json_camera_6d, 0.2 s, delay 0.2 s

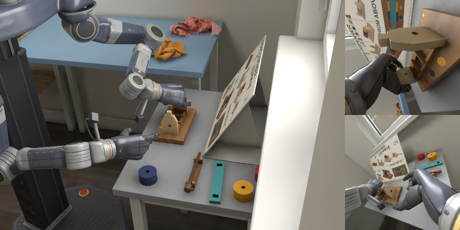R -92 55 1260, 26 -26 93, 96 12 -24, 53, tips 15 0 124, 15 93 125, 6 43 74, -10 41 66, -21 40 59. L 27 -46 1506, 26 8 96, -95 -14 27, 37, tips 15 -11 124, 15 -79 126, 6 -45 62, -10 -43 56, -22 -42 51. Base. Camera 895, -5 -82 -57
{"right": {"position": [-0.092, 0.055, 1.260], "rotation": [0.045, -0.957, -0.285, 0.964, 0.117, -0.240], "gripper": 0.053, "thumb": [0.015, 0.000, 0.124], "index": [0.015, 0.093, 0.125], "middle": [0.006, 0.043, 0.074], "ring": [-0.010, 0.041, 0.066], "little": [-0.021, 0.040, 0.059]}, "left": {"position": [0.027, -0.046, 1.506], "rotation": [-0.154, 0.987, -0.043, -0.954, -0.137, 0.265], "gripper": 0.037, "thumb": [0.015, -0.011, 0.124], "index": [0.015, -0.079, 0.126], "middle": [0.006, -0.045, 0.062], "ring": [-0.010, -0.043, 0.056], "little": [-0.022, -0.042, 0.051]}, "base": [0.000, 0.000, 0.000]}

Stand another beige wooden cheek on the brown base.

{"right": {"position": [-0.091, 0.055, 1.260], "rotation": [0.045, -0.958, -0.285, 0.964, 0.117, -0.240], "gripper": 0.053, "thumb": [0.015, 0.000, 0.124], "index": [0.015, 0.093, 0.125], "middle": [0.006, 0.044, 0.073], "ring": [-0.010, 0.040, 0.065], "little": [-0.021, 0.040, 0.059]}, "left": {"position": [0.027, -0.044, 1.508], "rotation": [-0.153, 0.988, -0.035, -0.954, -0.138, 0.264], "gripper": 0.052, "thumb": [0.015, 0.002, 0.124], "index": [0.015, -0.093, 0.126], "middle": [0.006, -0.044, 0.069], "ring": [-0.010, -0.043, 0.060], "little": [-0.021, -0.040, 0.056]}, "base": [0.000, 0.000, 0.000]}
